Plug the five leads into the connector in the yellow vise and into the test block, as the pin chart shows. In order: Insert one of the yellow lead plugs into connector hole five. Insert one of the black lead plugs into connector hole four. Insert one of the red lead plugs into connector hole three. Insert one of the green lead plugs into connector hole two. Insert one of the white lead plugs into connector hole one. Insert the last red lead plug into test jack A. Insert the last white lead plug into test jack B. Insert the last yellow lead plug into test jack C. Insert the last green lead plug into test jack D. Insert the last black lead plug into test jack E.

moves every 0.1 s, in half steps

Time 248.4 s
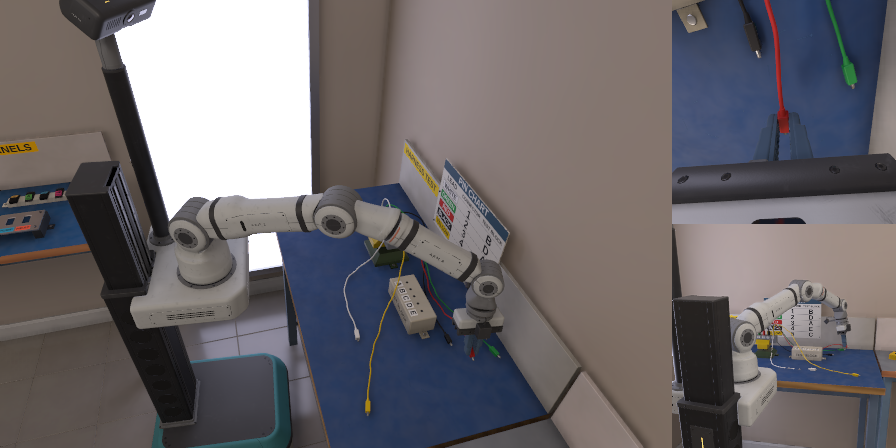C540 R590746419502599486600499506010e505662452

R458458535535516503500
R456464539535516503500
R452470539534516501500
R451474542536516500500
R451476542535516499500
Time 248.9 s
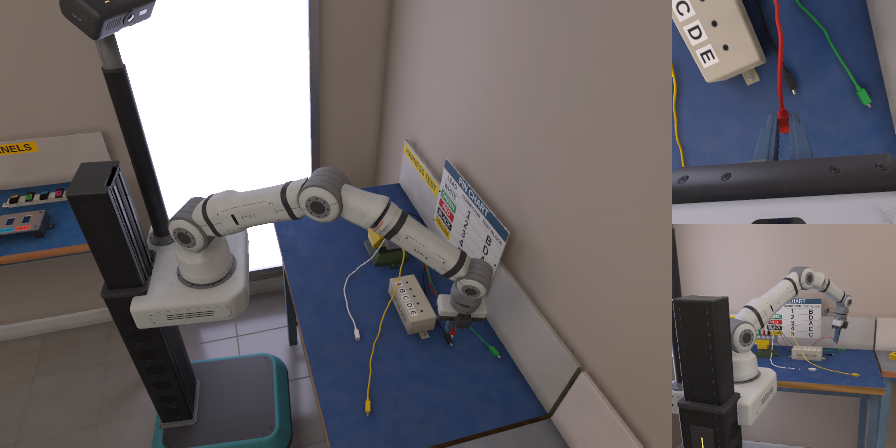C540 R578738430502598519600500492010e497647448

R451478542535516499500
R449480543536516496500
R449482543534516494500
R449484543534516494500
R450484545534516494500
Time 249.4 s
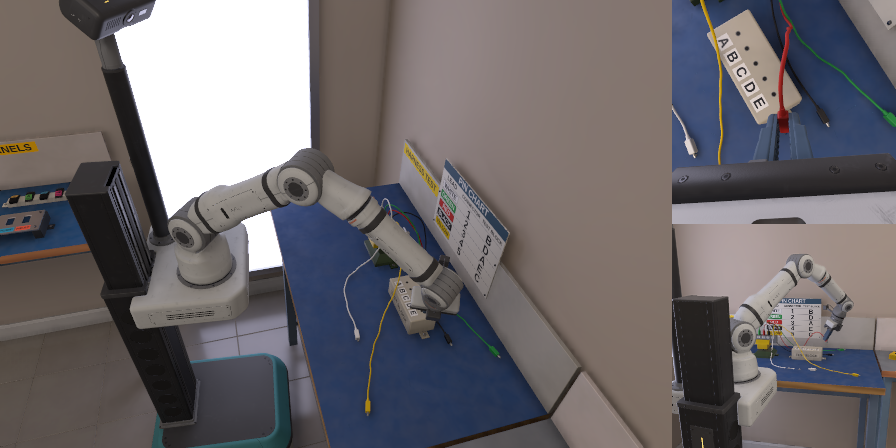C540 R566733440511589545598499478010e487634446

R450484545533516492500
R450486545533516492500
R450488545534516490500
R450488545534516490500
R452488546533514488500
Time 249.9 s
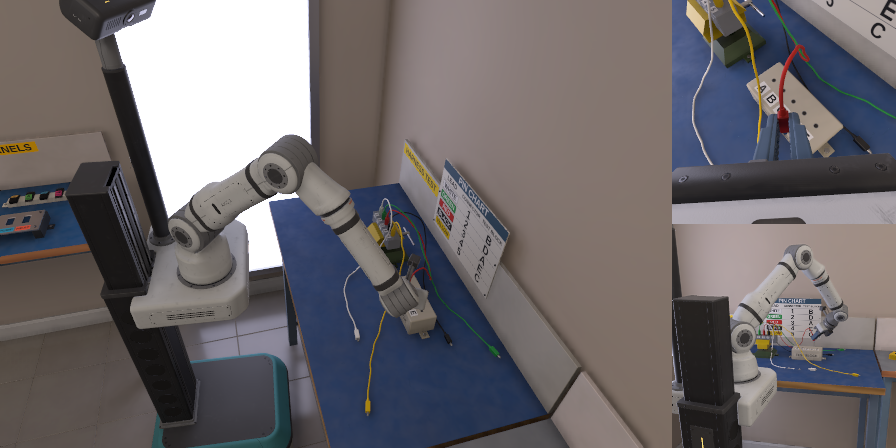C540 R552730454528567569593500462010e478625444

R453490548533514488500
R454494550532516486500
R456498550531516485500
R470506546526512488500
R485512539521510491500
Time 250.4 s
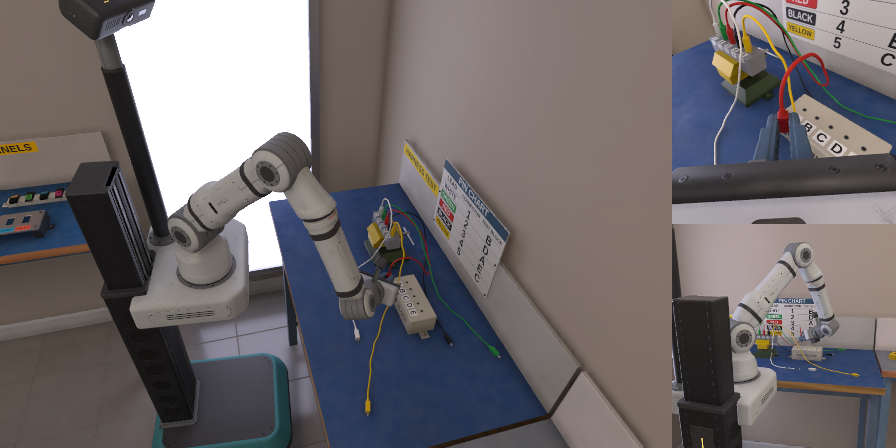C540 R542729465544545578587500451010e475623443

R494510523511506495500
hold
R498500501
R500500500
R504500502
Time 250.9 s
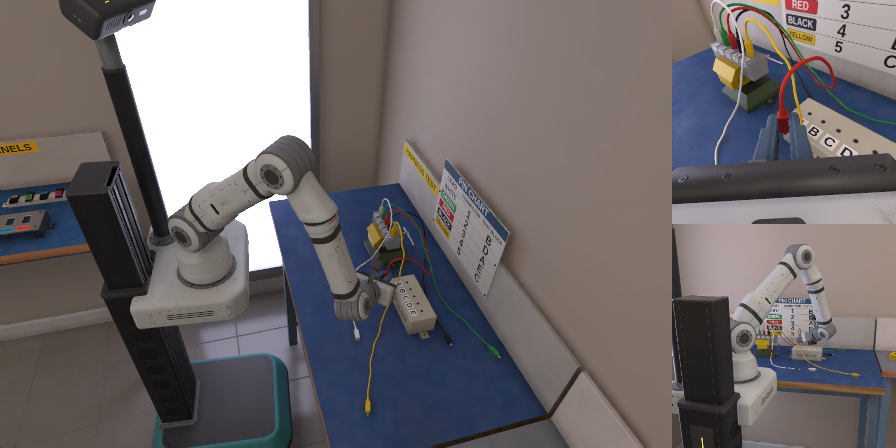C540 R541731468547540579586500449010e477625443

R518500510
R535502520
R552506528
R563512530
R560522530
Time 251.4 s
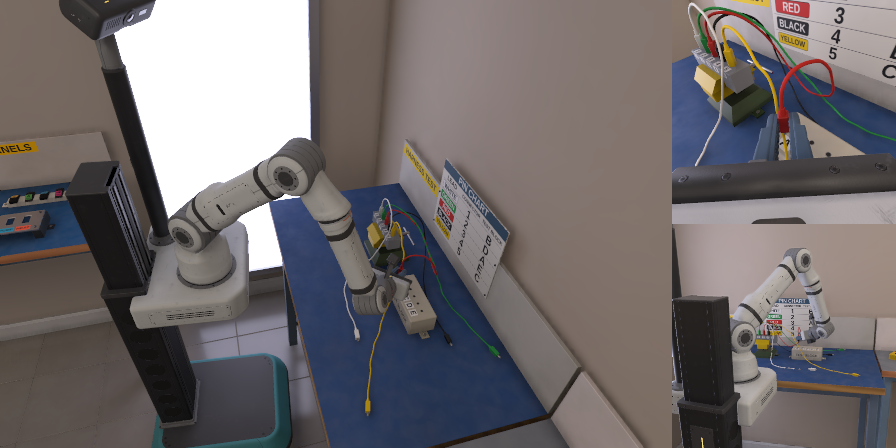C540 R554732475547540579586500449010e483628447

R551528526
R530530516
R513528506
R504516502
hold
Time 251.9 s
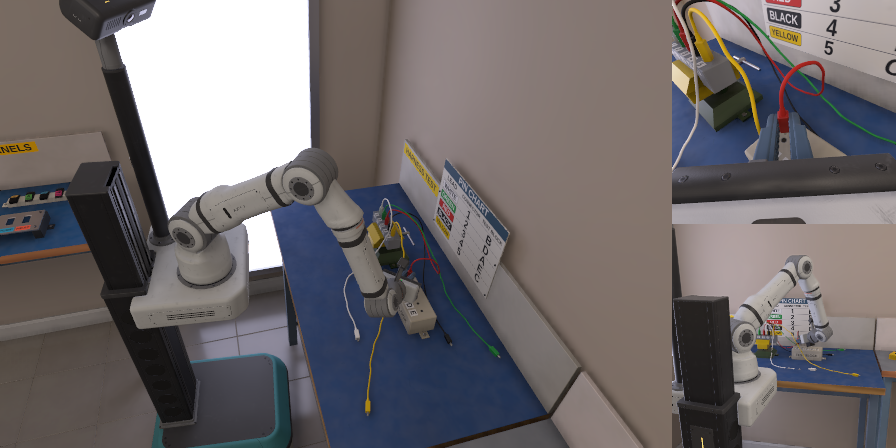C540 R560739478547540579586500449010e489635448

R500500500
hold
hold
hold
R496504501
R494510502
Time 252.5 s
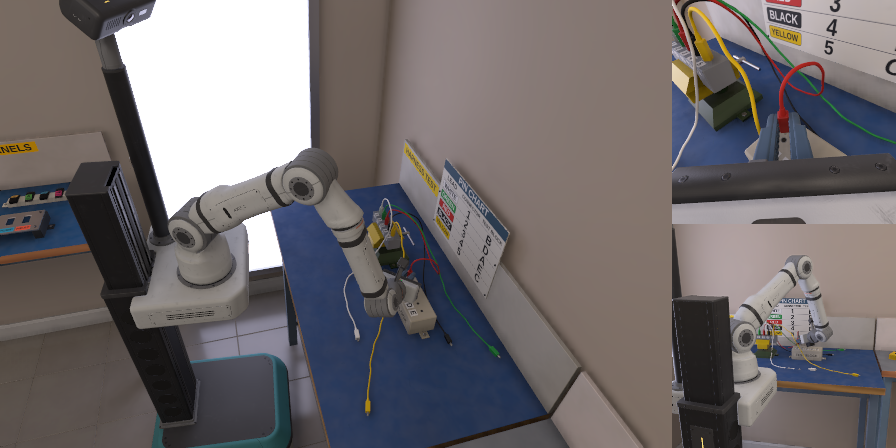C540 R559739478547540579586500449010e489635448

R496512501
R498512501
R500514500
R500516500
R500518500
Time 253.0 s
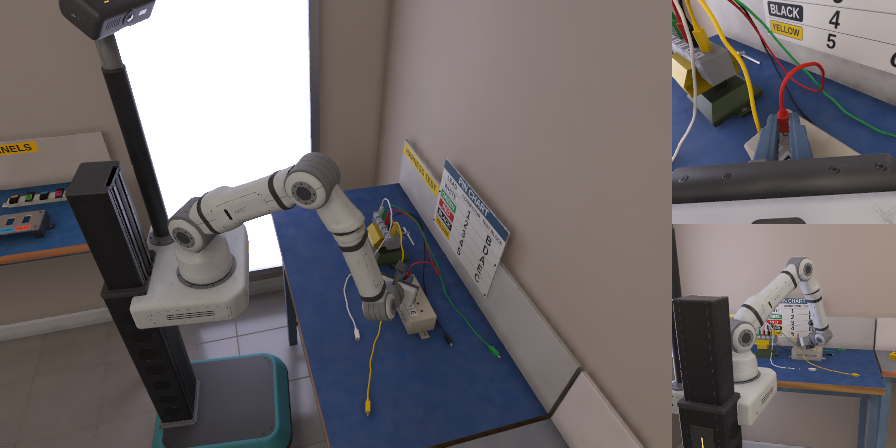C540 R559742478547539579586500449010e491638447

R501526502
R501528502
R501530502498500501500
R502528503
hold
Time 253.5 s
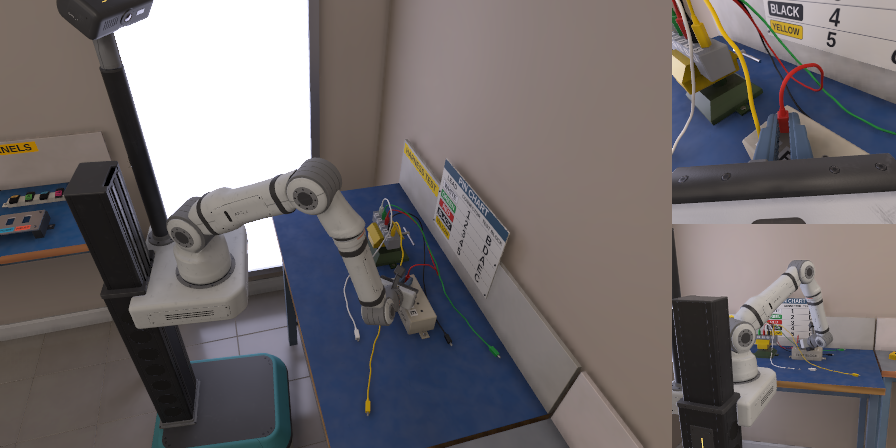C540 R559744477548537580586500449010e492640446

R502520503
R502512503
R502506503
R502500503
hold
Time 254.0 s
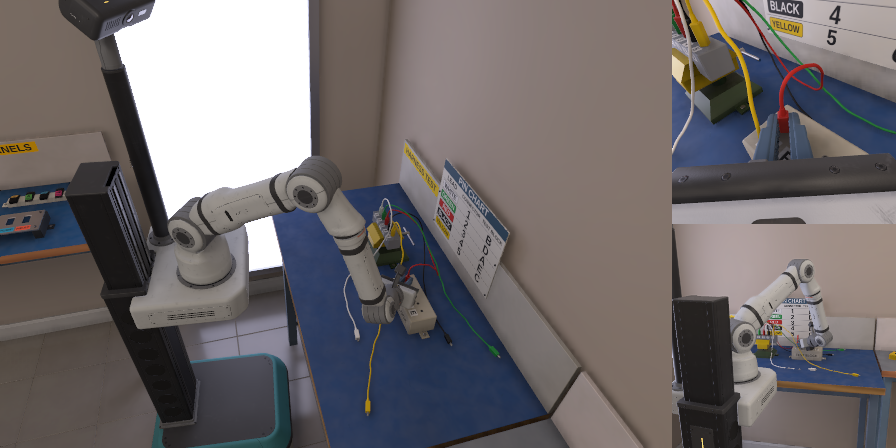C540 R559744478547539579586500449010e491639447

hold
R501496502
R501494502
hold
hold
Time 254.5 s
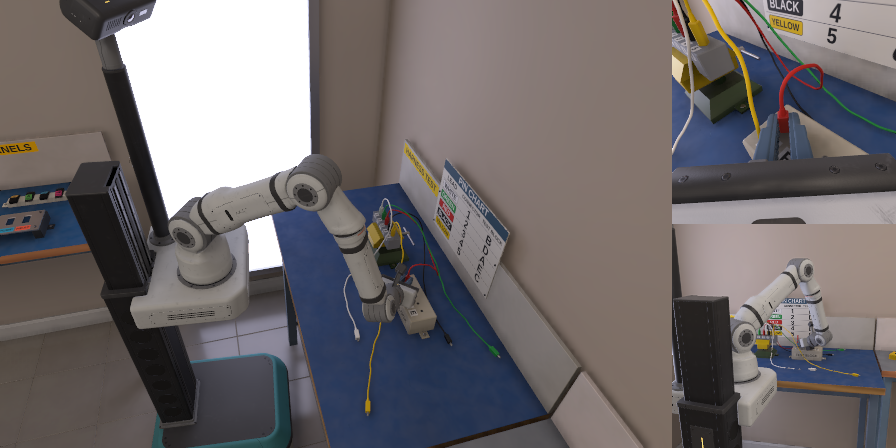C540 R559744478547540579586500449010e491638447

R501506502
R501518502
R501520502
hold
R502514503
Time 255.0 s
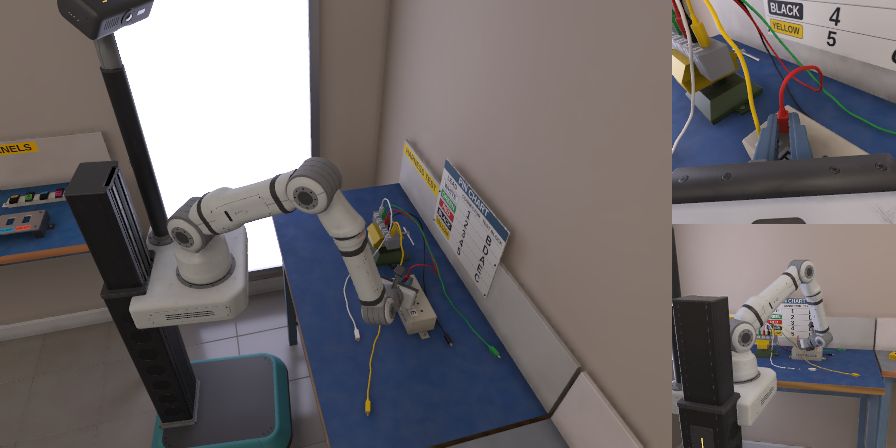C540 R559744477547537580586500449010e492640446

R502508503495500503514
hold
hold
hold
R498498497
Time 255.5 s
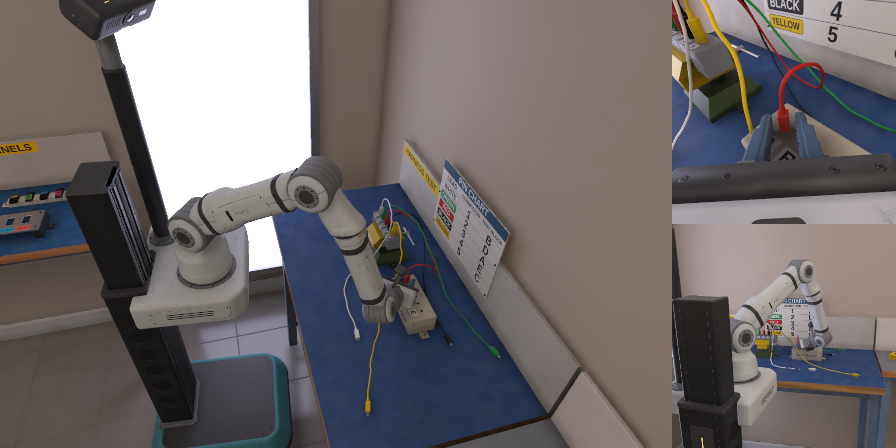C540 R559745478547540579586500449024e492639447

R492488484
R484480472
R480476466491494504500
R478478467481490510500
R476478468474488515500
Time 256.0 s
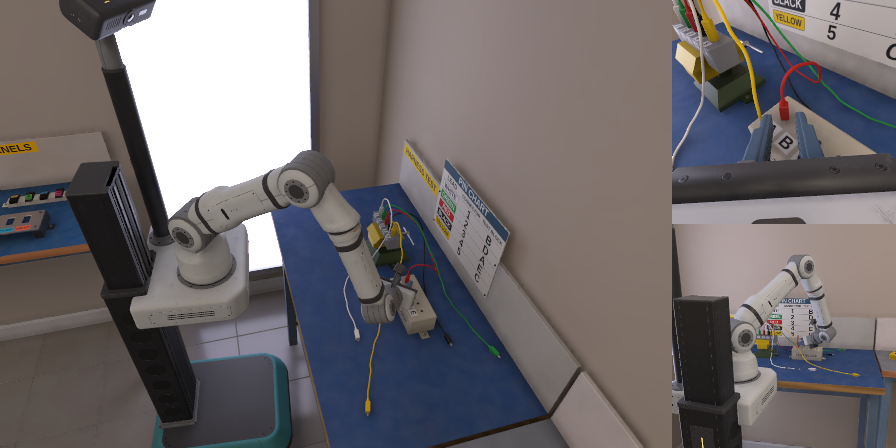C540 R555740471542547578588500452024e487633445

R475482466469486515500
R475486466468484514500
R473490470468484514500
R471492471467484512500
R470494469467484512500
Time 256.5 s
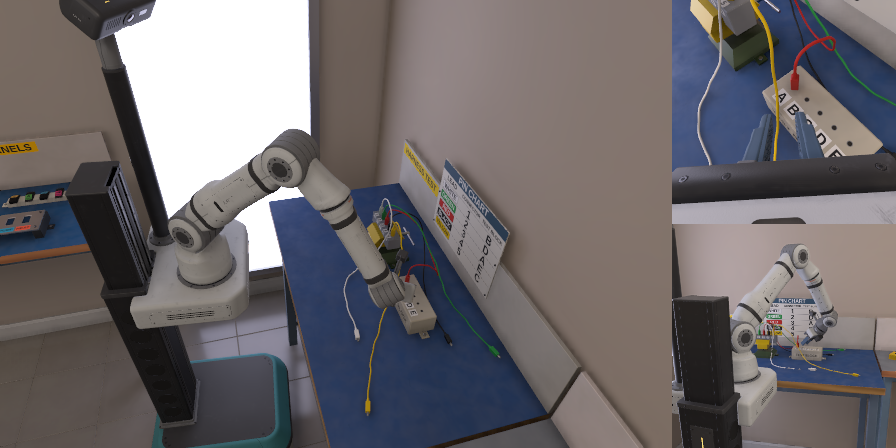C540 R548737464527570567593500463024e479623449

R469496470467484512500
R469498470466484510500
R469500470467484508500
R469500470467486508500
R467502472467486508500
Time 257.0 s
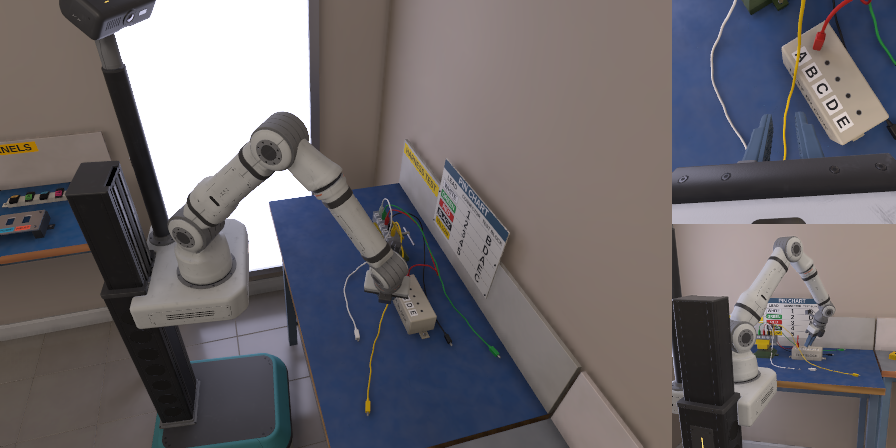C540 R539736455510590542598499478024e473617454

R468502473466484506500
R468502473466484506500
R467504472466486506500
R467506472464486504500
R468508473465484501500
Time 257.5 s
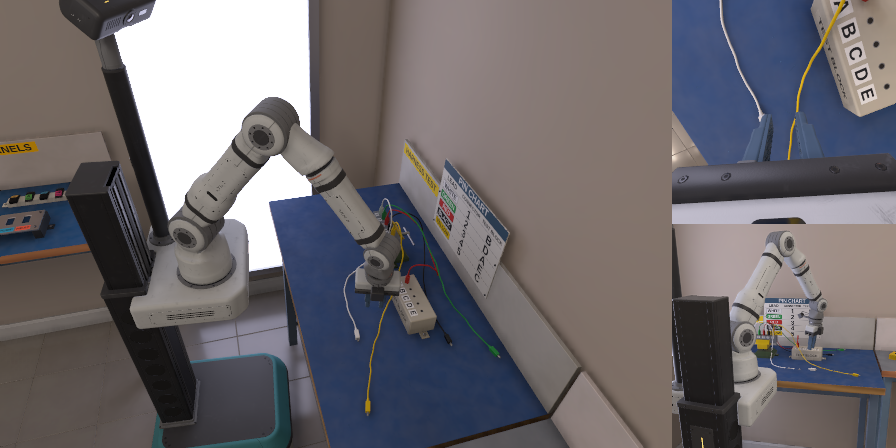C540 R531737448502599515600500490024e469612460

R468510473465484501500
R468514473465484501500
R471518474464484500500
R473522477466486499500
R479528483467486498500
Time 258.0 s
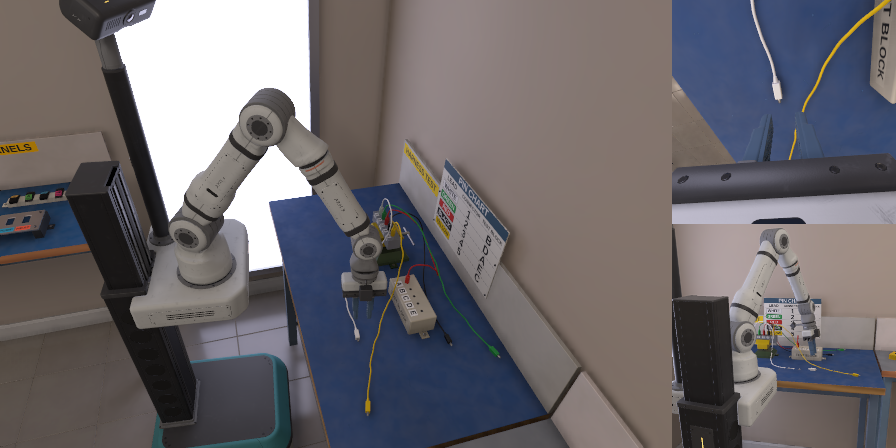C540 R523741441501598483600500505024e468610465

R484534487469486497500
R493534493476488497500
R498530497483492497500
R499518498492496498500
hold
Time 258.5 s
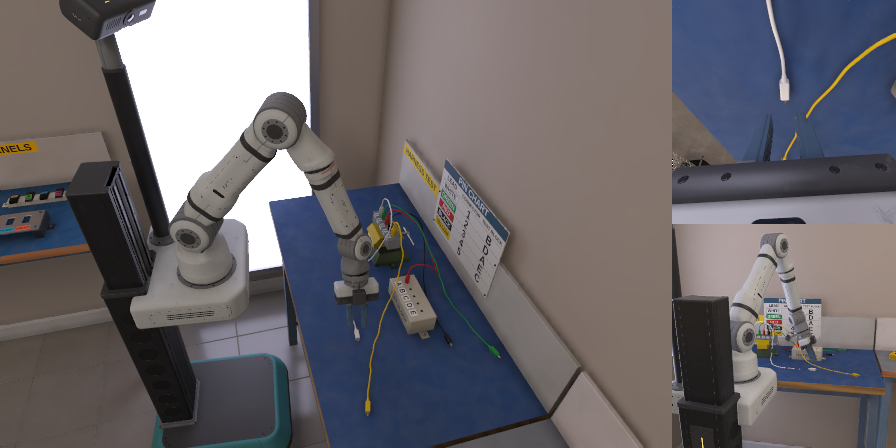C540 R520750439506592462599500515024e473614468

hold
hold
R502512503503502501500
R503526508508504502500
R502534511514504503500
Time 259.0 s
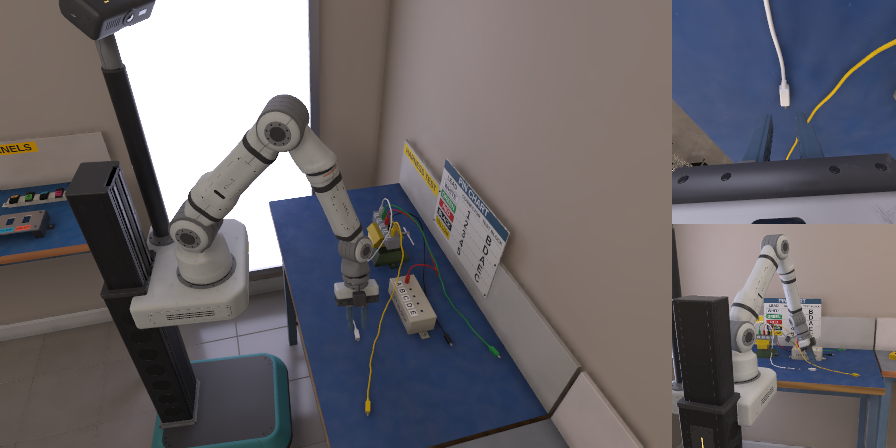C540 R520752439505593463599500514024e475615468

R502538511514504503500
R502534506510504501500
R501530504
R499522503503500501500
R498514501
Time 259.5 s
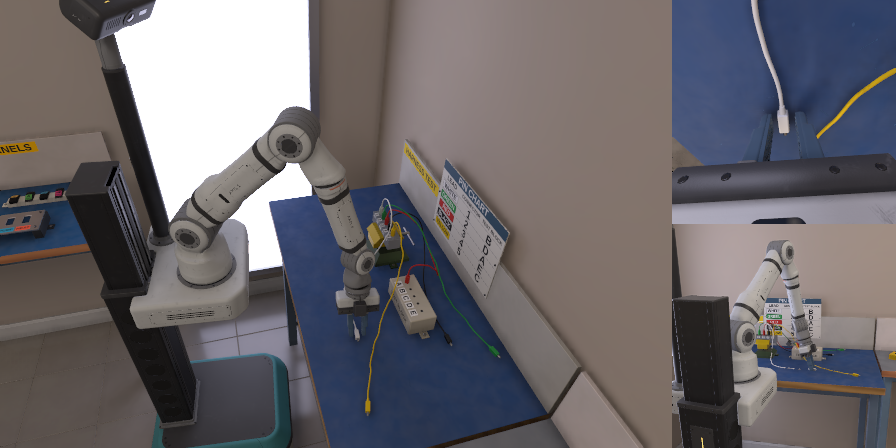C540 R520761441503596471599500511024e481620465

R500506500
hold
hold
R500504500500500500476
hold
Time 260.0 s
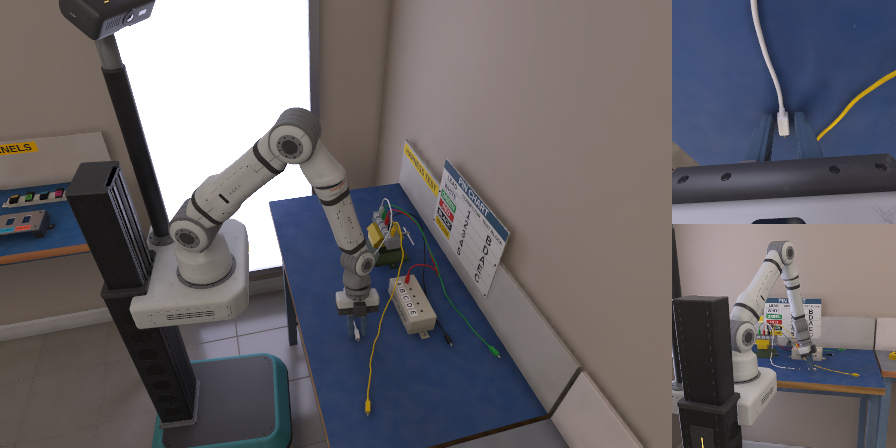C540 R521762441504596472599499511018e481621465

hold
hold
hold
hold
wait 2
R497484499507504503500
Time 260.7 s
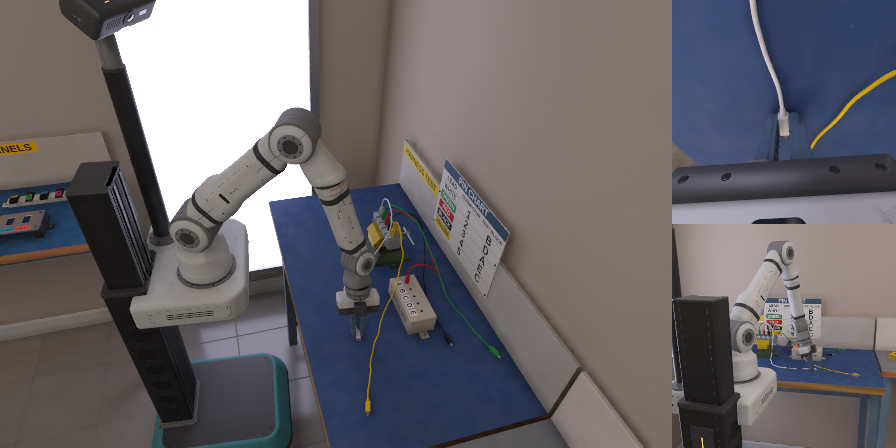C540 R521761441503596472599500511010e481621465

R497466499517508503500
R503452501526512502500
R507450503533514502500
R514450510537516502500
R519450514536516500500
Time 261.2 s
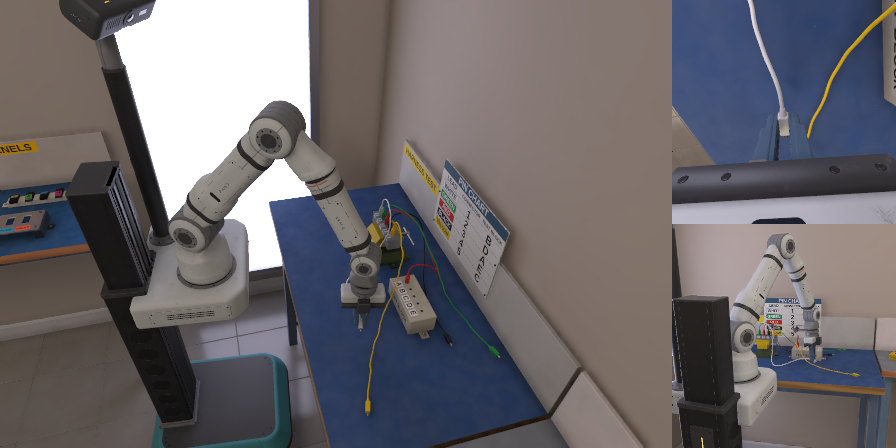C540 R523749442500600499600500498010e473614460

R525456520536516500500
R532460522537516497500
R535466525538516496500
R538470525537516495500
R539476527537516495500
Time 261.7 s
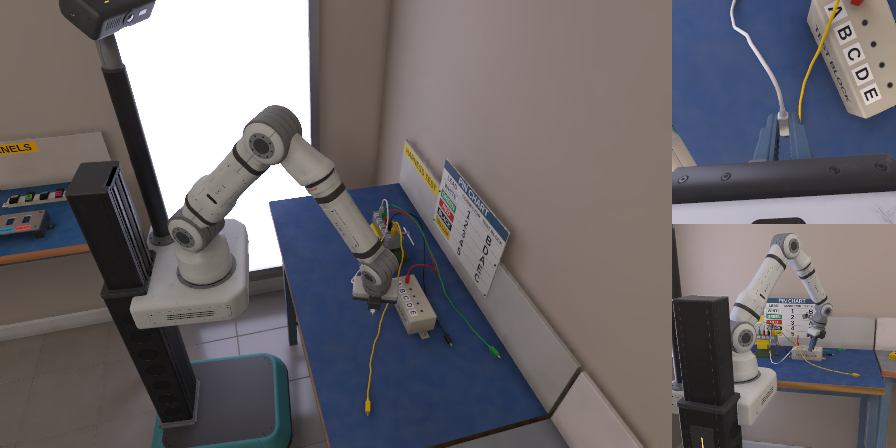C540 R531739448504596529599500486010e471614455

R540478528537516495500
R543482529536516493500
R543484529535516491500
R541486530535516491500
R544488531534516490500
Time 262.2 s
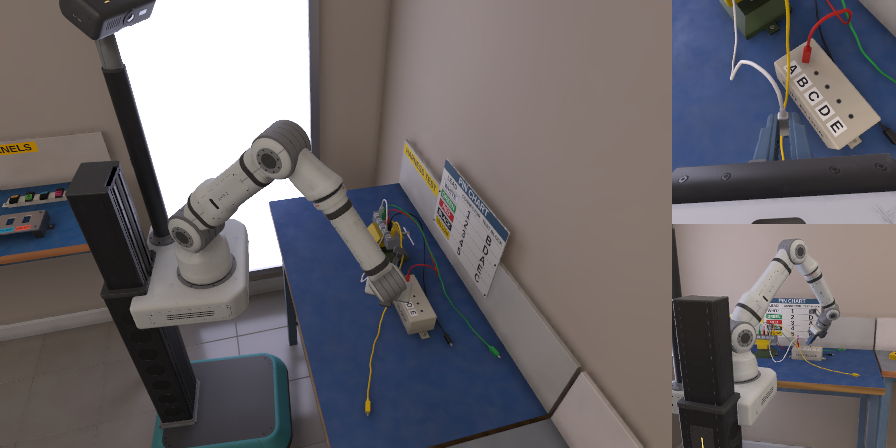C540 R543734456518579559595500470010e475620449

R544490531534516487500
R543492532534516487500
R543496532534516487500
R543500532533516485500
R541506533532516486500
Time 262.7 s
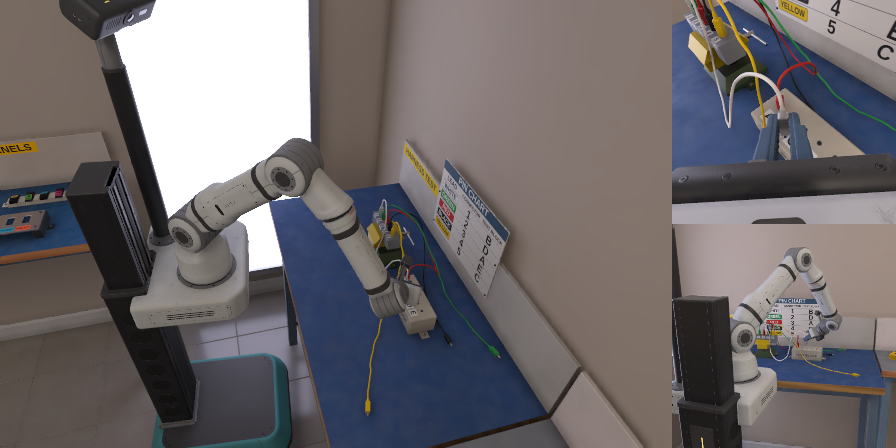C540 R555733465537554576590500456010e481628445

R536512533529516486500
R530520531521512488500
R520526527514508493500
R511518517
R503506505
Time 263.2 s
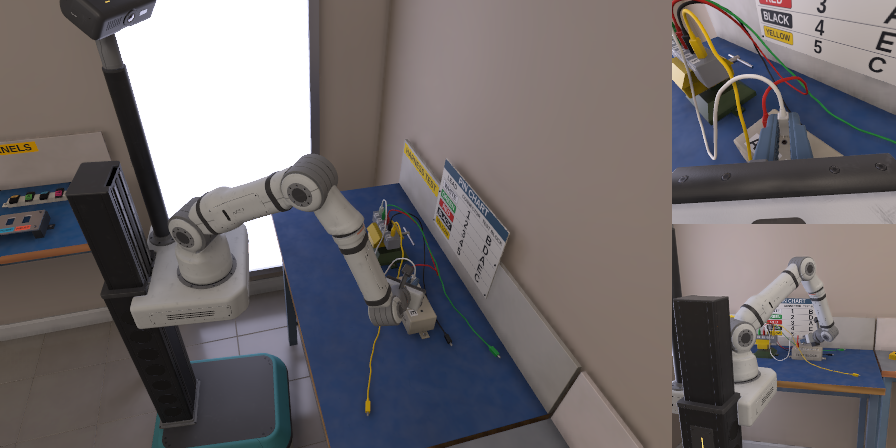C540 R561738471546539579586500449010e489636445

hold
hold
hold
R498506501
R497510502
R497512502
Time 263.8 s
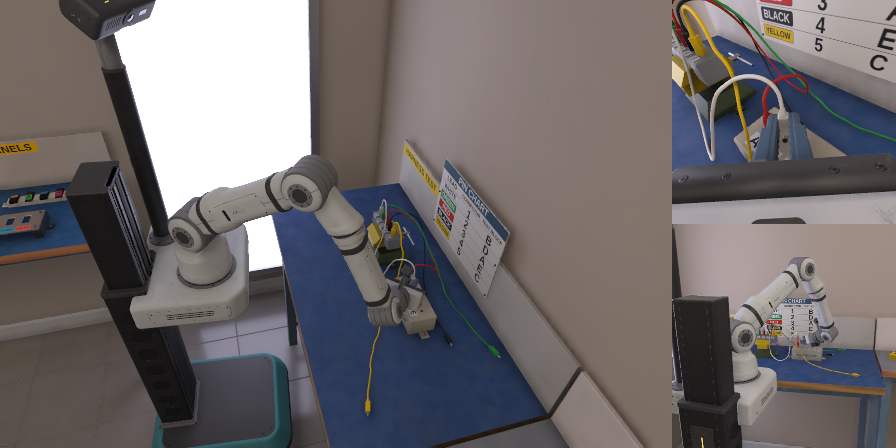C540 R561739471546539579586500450010e489637444

R498512501
R498514501
R500516500
R500518500
R499522498500500500500
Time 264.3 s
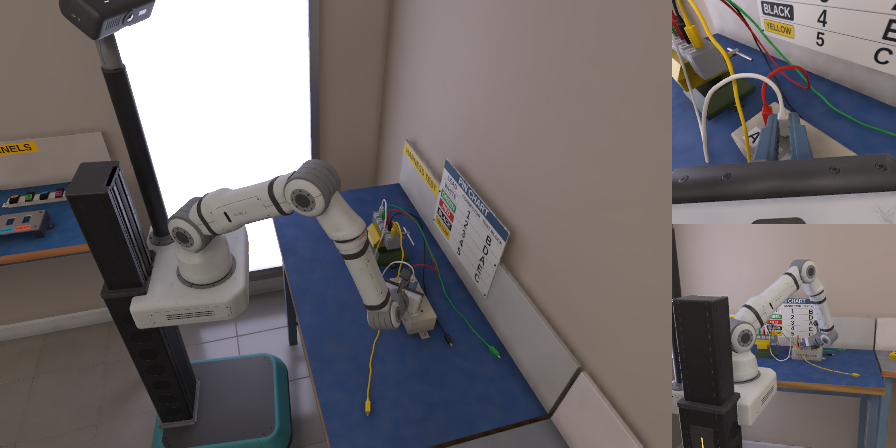C540 R561742472546539580586500450010e491640444

R499526498
R500532500
R500532500
R500528500
R501520502
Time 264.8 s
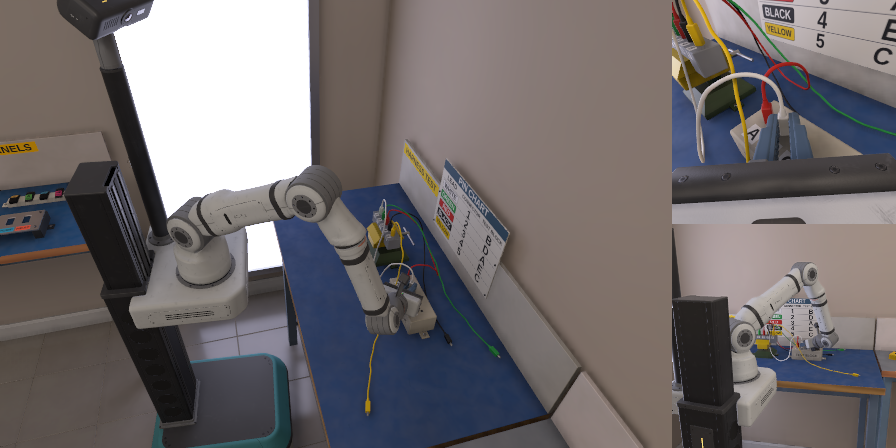C540 R561743471547535581587499450010e492642443

R501512502
R501504502
R500500500
R500498500
hold
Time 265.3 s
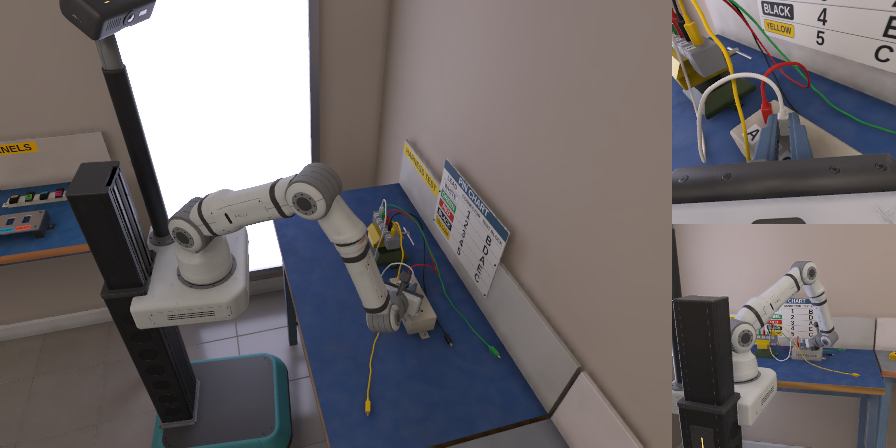C540 R561743472547537580586500450010e491641443

hold
R500496500
R500494500
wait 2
R500506500
R500516500
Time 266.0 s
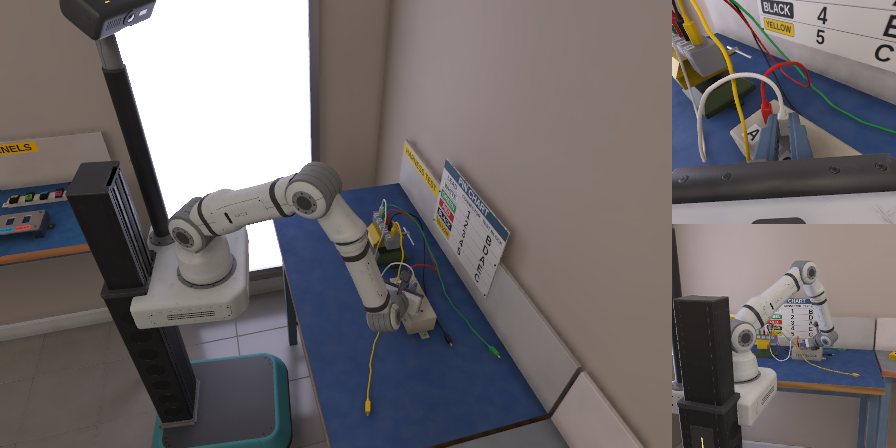C540 R561743472546538580586500450010e491641443

R500520500
R500518500
R500514500
R500508500495500503514
R500506500
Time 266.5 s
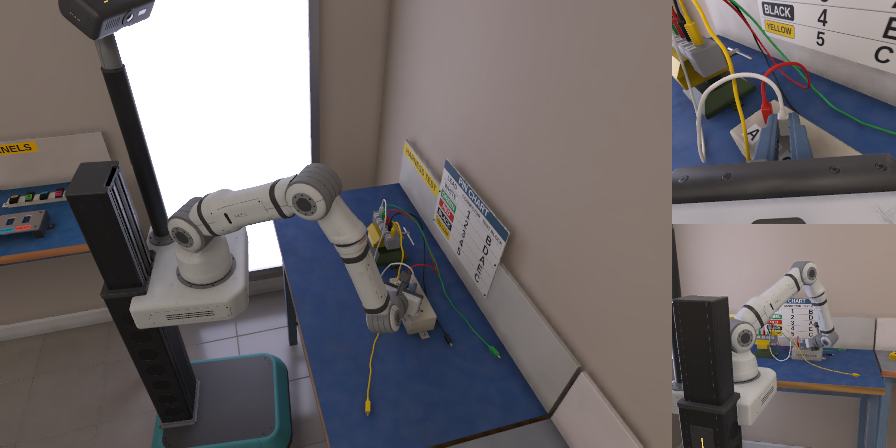C540 R561743471547537580587500450013e491641443

hold
hold
R498498497
R493492486
R484482472498500501500
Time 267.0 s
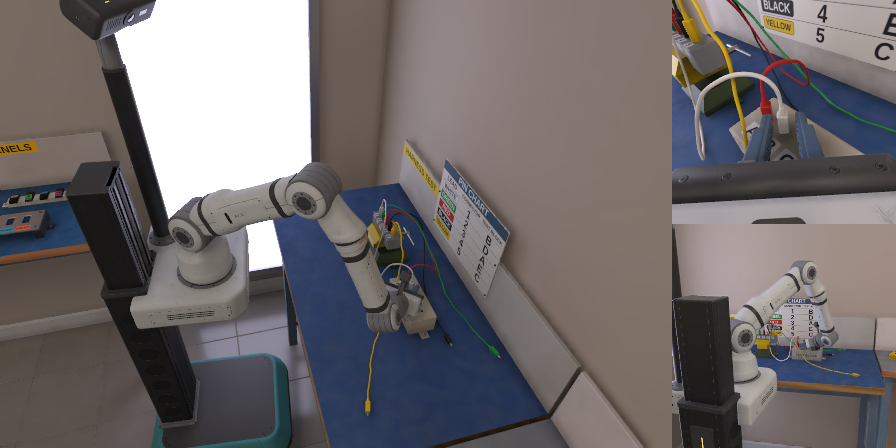C540 R560743470546539580587500450024e491640443

R474472457492498506500
R470470448482494509500
R470476440473492513500
R472484439469490515500
R473488437469488515500
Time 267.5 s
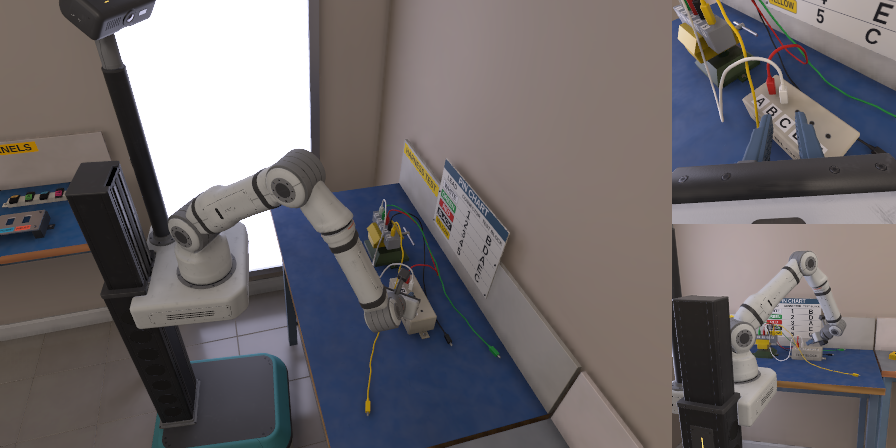C540 R554737458539554574588500453024e481630440

R473492437468488516500
R473496437467490515500
R473498437467490512500
R473500437467488512500
R471500435466488513500
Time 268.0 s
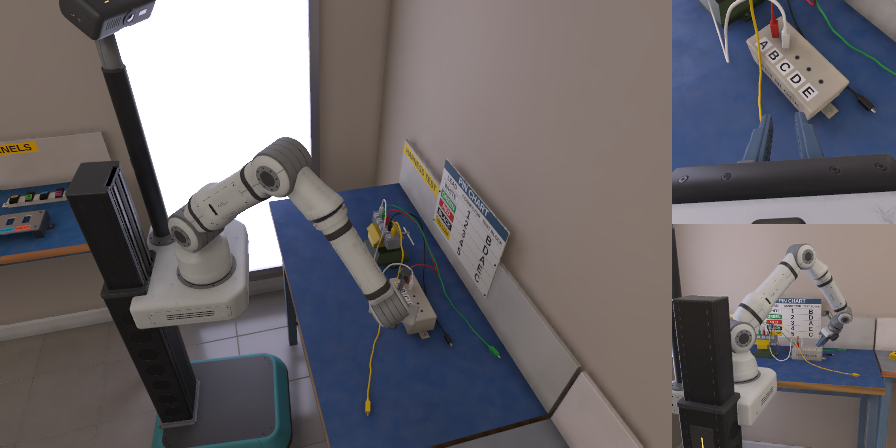C540 R545736439522580556593499464024e475624441

R474500436466490513500
R473502437467490512500
R474504436466490510500
R473504434466490510500
R473504437465488509500
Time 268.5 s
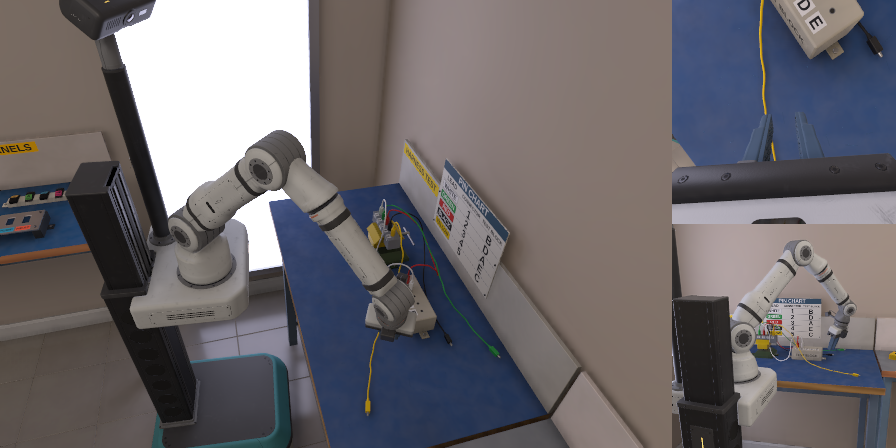C540 R538736423510594532596500472024e472621442

R473506437465488509500
R473506437465490509500
R474508436466490506500
R475510437466488506500
R474512438466488506500
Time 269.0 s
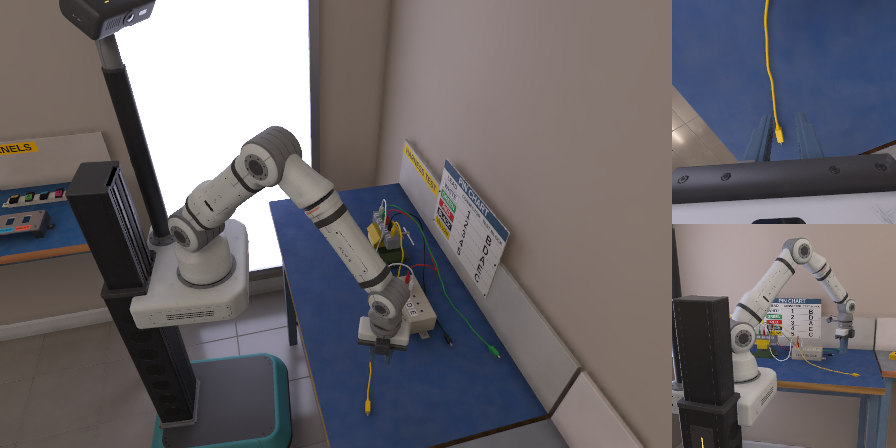C540 R530738404500600498598500483024e471619442

R474516438464490507500
R474520438464490504500
R475528444466490503500
R478534452469490504500
R486540468475494502500
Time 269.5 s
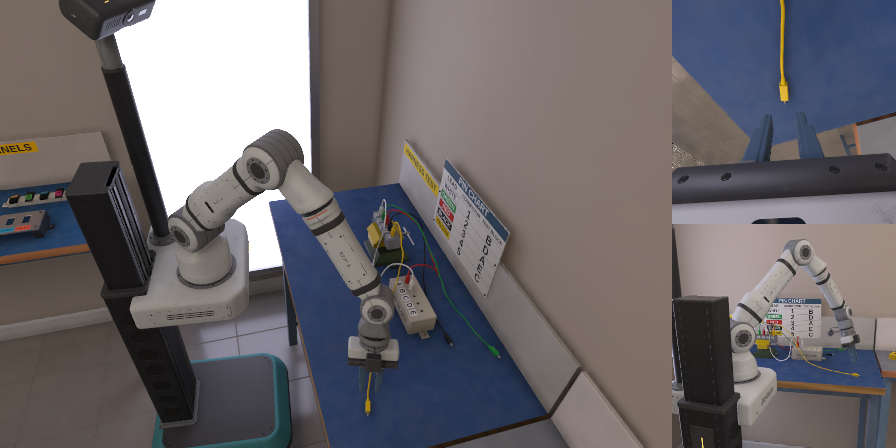C540 R523745389497595468600500492024e472621441

R493540483484496501500
R498524494
R499508498
R498500501
hold
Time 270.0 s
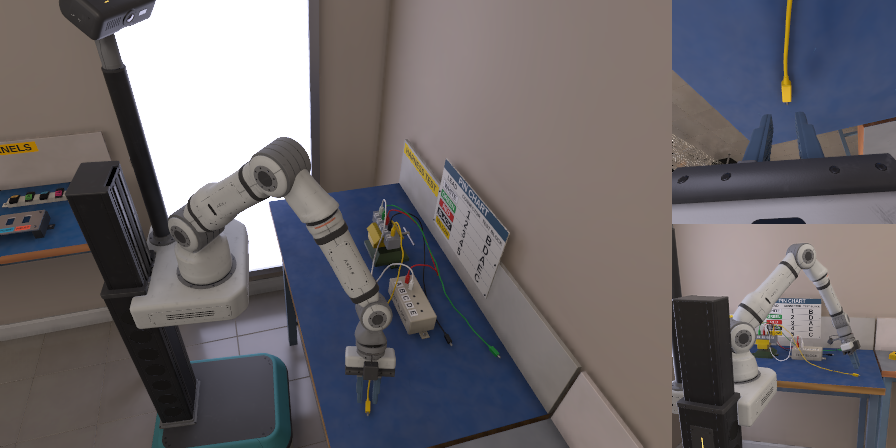C540 R523750386498592461600500494024e475624440

R500502500
R502512503500502500500
R506522506500504500500
R506530506500504500500
R503534505500504500500
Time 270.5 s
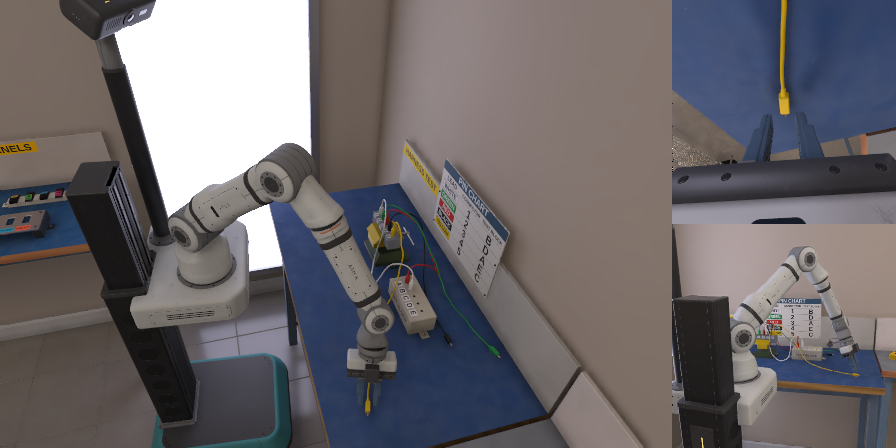C540 R524756387496592461600500491024e477627439

R502532503
R502528503500502500500
R501522502
R500514500
R500506500
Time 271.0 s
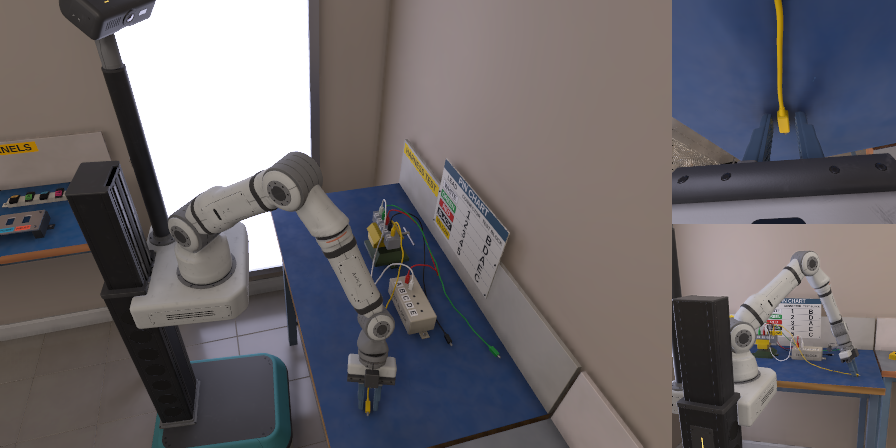C540 R524761388496592461599500490024e481631438

hold
hold
R500506500500500500476
hold
hold
hold
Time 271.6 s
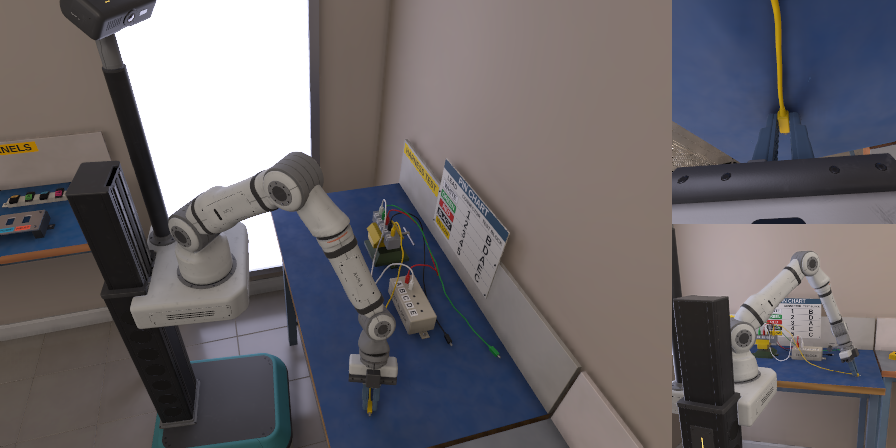C540 R525761388497592461599499490012e481631438

hold
hold
hold
hold
R497480502508502502500
R497456507517504501500
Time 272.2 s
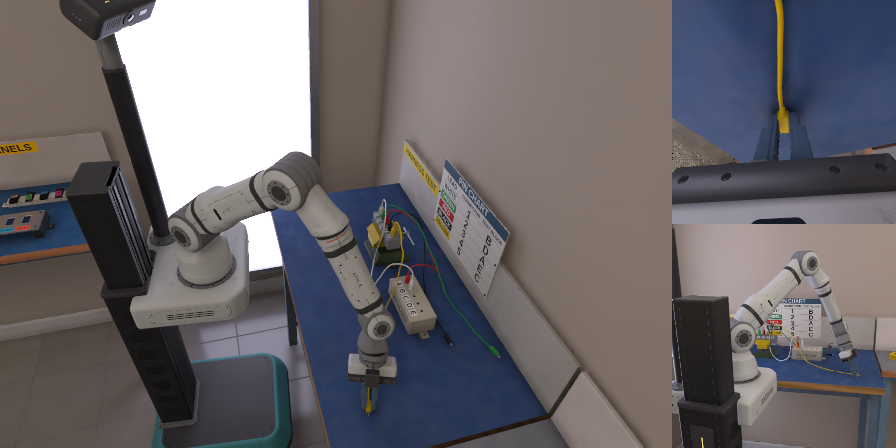C540 R524761388496592461599500490010e480630438

R504438514525508498500
R512436526531510496500
R521442539536510496500
R523452549537510495500
R527460556538510492500
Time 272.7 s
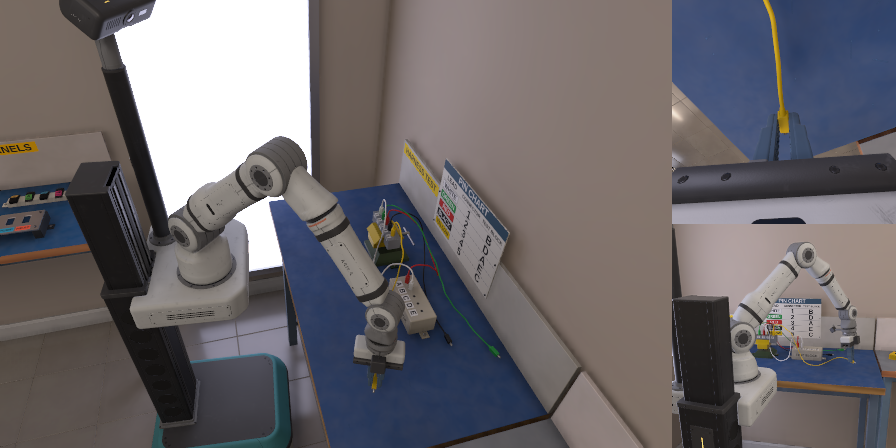C540 R528744396498600490598500481010e473623439

R530468560538510492500
R530474564536510493500
R531478566536510493500
R531482566537510490500
R530486564537510490500
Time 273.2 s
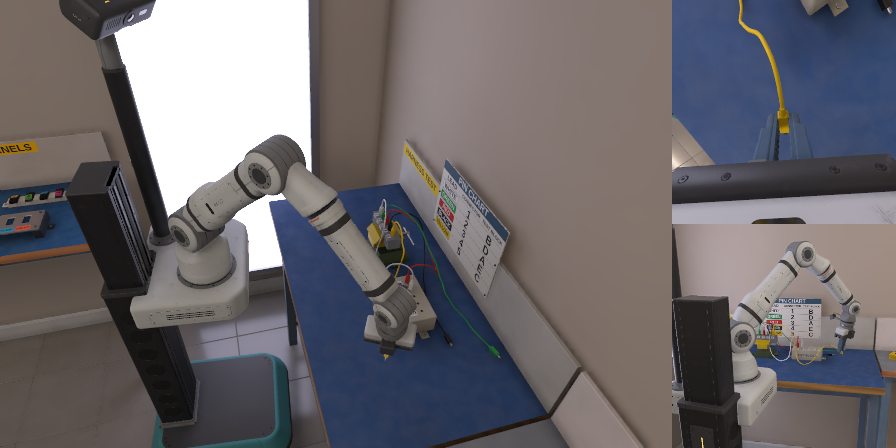C540 R537737413507597523596500473010e472622439

R530486564536512489500
R531488566536512489500
R531490566536510489500
R531492566536510489500
R531492566534510487500
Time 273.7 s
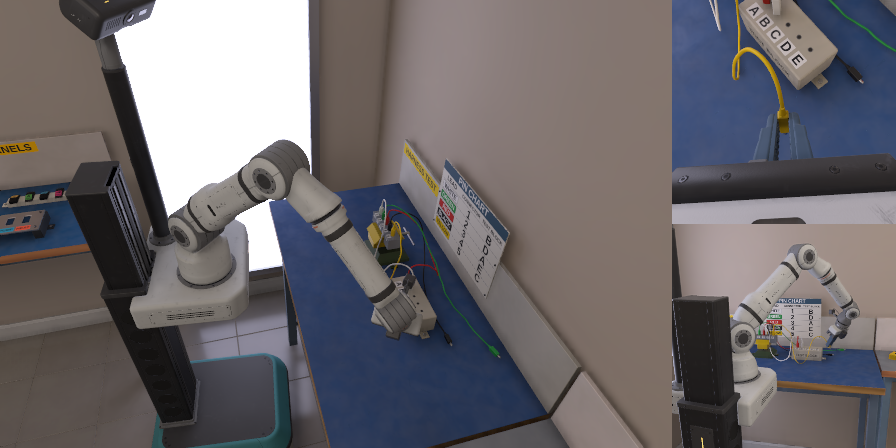C540 R546734431520583552593500464010e475625438

R531492566532510486500
R530494567533510485500
R532496567533510485500
R532498567533510485500
R531500566533510485500
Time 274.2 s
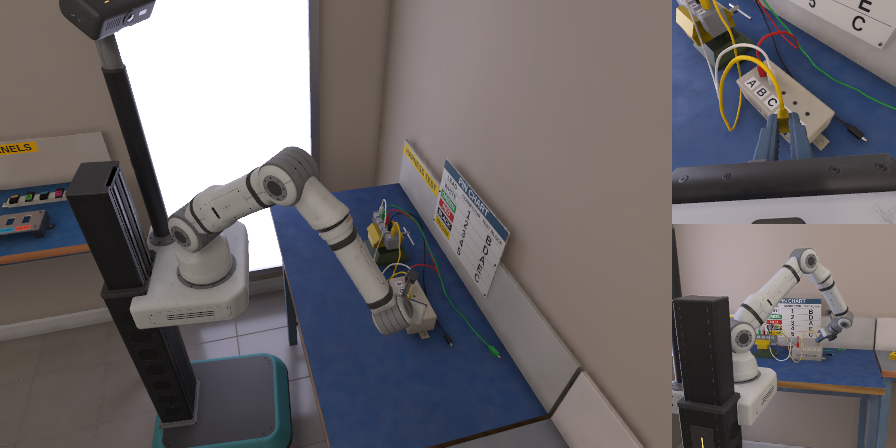C540 R554733447534563570590500456010e480629439

R531506566532510484500
R532514563529510486500
R526522550519506490500
R519526536508502494500
R509516518503502498500
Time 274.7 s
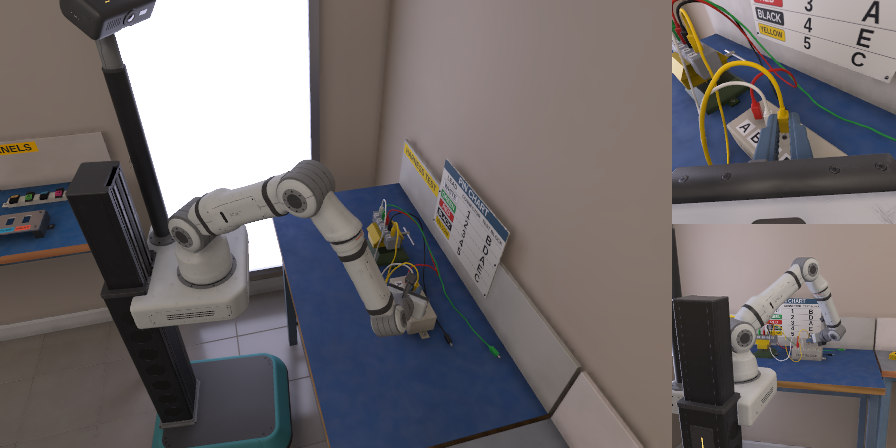C540 R562737463546540579587500450010e488638440

R503504508
hold
hold
hold
hold
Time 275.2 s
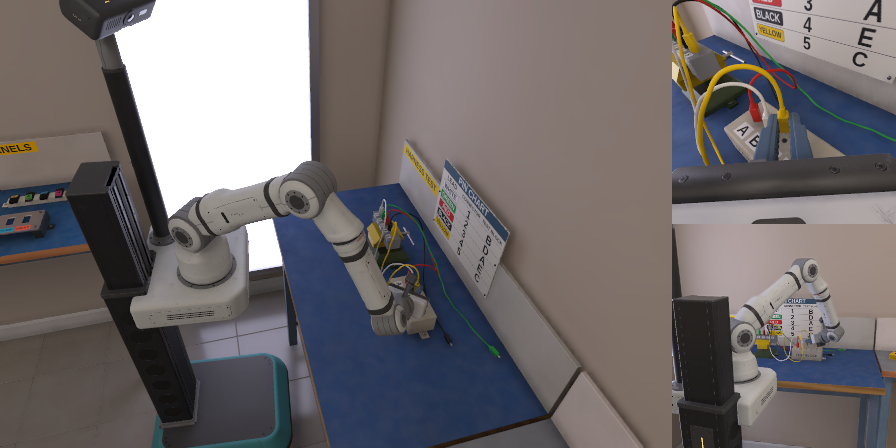C540 R563738464547539579586500449010e488638441

hold
hold
hold
hold
R497506499
R496514501
